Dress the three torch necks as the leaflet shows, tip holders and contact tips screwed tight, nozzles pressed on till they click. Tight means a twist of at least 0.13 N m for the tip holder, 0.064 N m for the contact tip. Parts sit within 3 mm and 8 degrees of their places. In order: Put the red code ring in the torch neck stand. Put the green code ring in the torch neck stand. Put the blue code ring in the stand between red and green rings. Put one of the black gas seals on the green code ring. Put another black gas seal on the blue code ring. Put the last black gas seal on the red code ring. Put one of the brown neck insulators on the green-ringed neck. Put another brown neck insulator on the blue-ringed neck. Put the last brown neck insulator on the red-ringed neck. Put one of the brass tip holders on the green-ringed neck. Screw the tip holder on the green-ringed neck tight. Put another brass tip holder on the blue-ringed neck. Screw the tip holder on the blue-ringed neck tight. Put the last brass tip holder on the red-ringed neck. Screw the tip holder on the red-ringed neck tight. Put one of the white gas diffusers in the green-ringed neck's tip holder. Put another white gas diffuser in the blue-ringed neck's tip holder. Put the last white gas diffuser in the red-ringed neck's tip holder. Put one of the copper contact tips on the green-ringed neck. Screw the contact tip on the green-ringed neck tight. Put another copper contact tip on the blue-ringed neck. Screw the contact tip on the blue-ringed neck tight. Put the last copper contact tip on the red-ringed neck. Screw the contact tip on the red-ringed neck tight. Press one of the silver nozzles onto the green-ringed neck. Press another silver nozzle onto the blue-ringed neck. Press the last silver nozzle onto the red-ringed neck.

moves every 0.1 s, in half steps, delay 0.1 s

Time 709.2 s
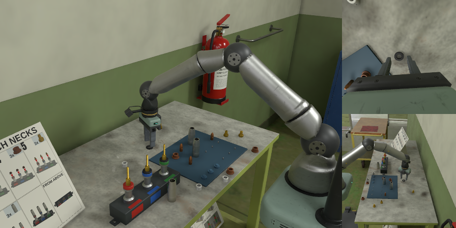C525 R484669546500600500453500588044e559569518

R500508500
R500518500
R498522499
R498520499
R500514500
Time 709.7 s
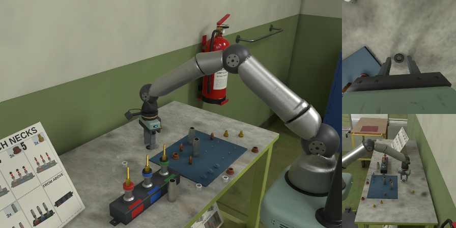C525 R484673546500600500453500588044e559570518

hold
hold
R500500500500500500460
R500500500500500500460
R500500500500500500471
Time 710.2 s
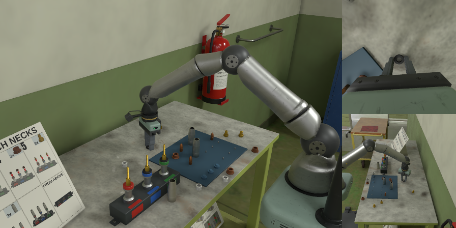C525 R484674546500600500453500588028e558571519

hold
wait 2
R499482497
R499460491
R497438470
R495430446
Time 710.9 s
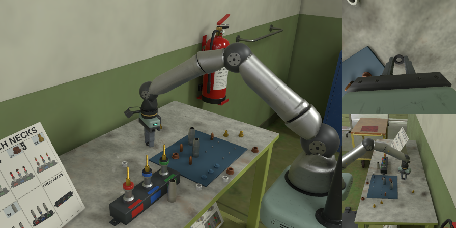C525 R484668544500600500453500588028e559569518

R492440422
R490454408
R490462402
R489464399
R489464399
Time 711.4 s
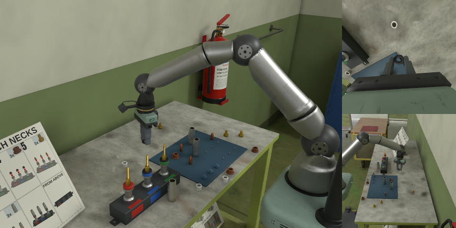C525 R482654521500600500453500588028e563559506

R489464399
R491464400500502500500
R491464400
R489464399
R489464401
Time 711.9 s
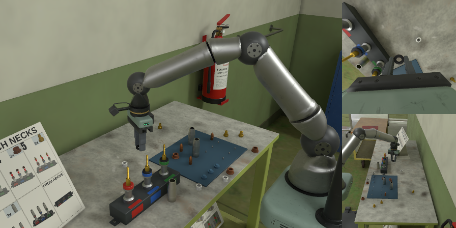C525 R479644492500600500454499589028e564555494

R489464401
R489464399
R489466399
R490464402
R490466408
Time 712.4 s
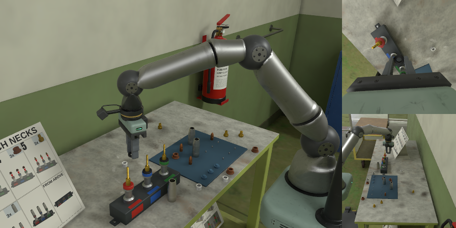C525 R476633465500600500454500589028e563555482

R492474417
R494496443498502499500
R497512472
R499514491
hold
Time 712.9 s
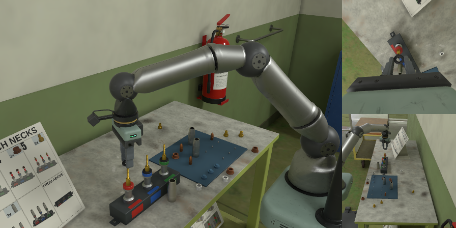C525 R474631449500600500455500589028e560558474

R500500500
hold
R500502500
R499514502
R499528502
R500544500
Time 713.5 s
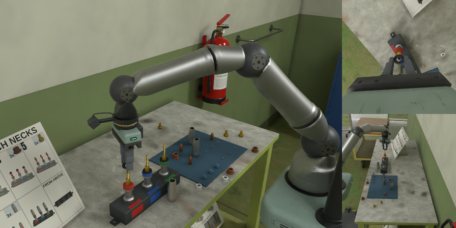C525 R474633449500600500454500589028e559559474

R500552500
R500548500
R500538500
R500532500
R500526500
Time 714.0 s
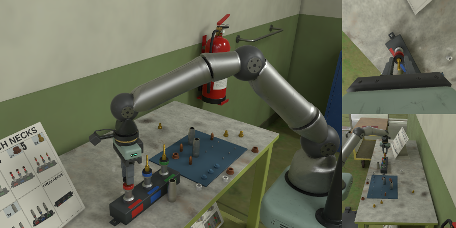C525 R474646449500600500454500589028e557561474

R500514500
hold
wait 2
R500500500500500500516
hold
hold
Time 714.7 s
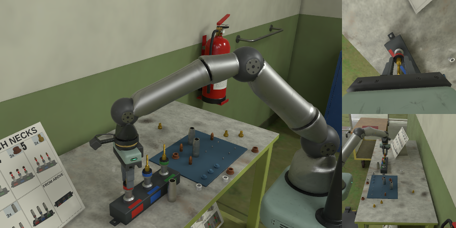C525 R474648449500600500455500589028e556562474

hold
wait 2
R501482503
R503460505
R508432515
R513418530
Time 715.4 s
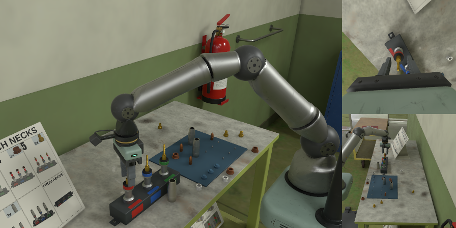C525 R474644449500600500454500589044e558561474

R525424552
R537444573
R542468590500502500500
R545486593500504500493
R546498595
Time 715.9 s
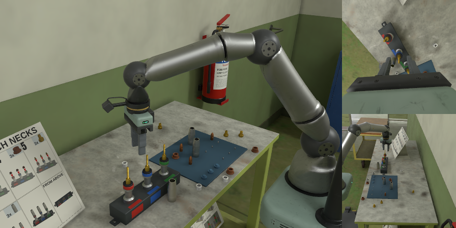C525 R482627466500600500455500589044e569550482

R546502595
R546504595501502498500
R546502595
R546502597500502500500
R546506597502502501500
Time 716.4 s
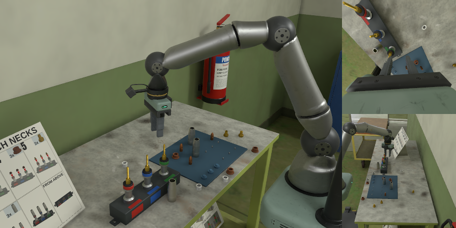C525 R495627492500600499457500590037e582543491

R545516593503502499500
R544528590501502498500
R538548582500502500500
R534566570500502500500
R523584550e479514518
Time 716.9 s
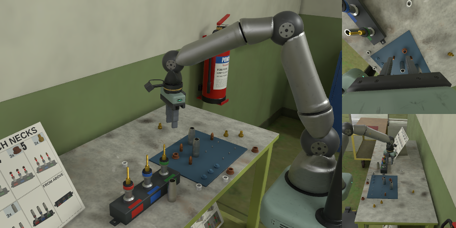C525 R507634518500600500458500591037e588540497

R515596532
R508602515
R504600508
R502576501
R501548498
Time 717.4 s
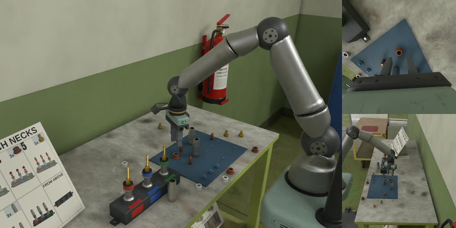C525 R511660526500600500459500591037e579547503

R500524500
hold
hold
hold
R500510500
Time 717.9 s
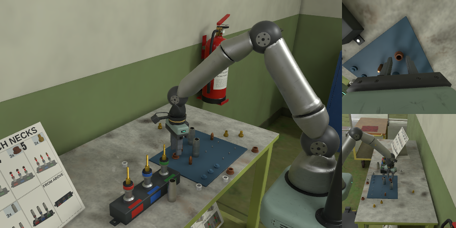C525 R511667526500600500459500591037e576549504

R500518500
R498522499
R498520499
R500512500
R500504500
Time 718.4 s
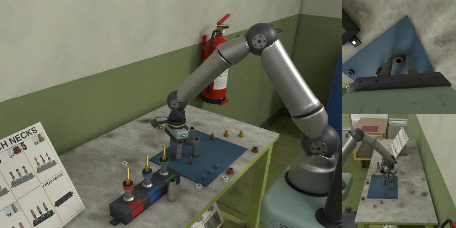C525 R511671526500600500459500591037e574551505

hold
R500500500500502500463
hold
hold
hold
hold
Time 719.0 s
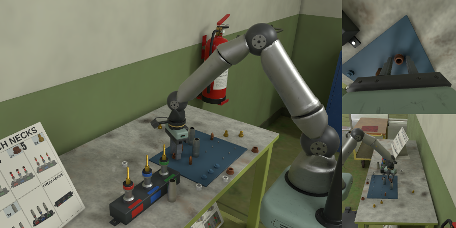C525 R511672526500600500460500592037e573551505

hold
hold
hold
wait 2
R500486500
R499466497
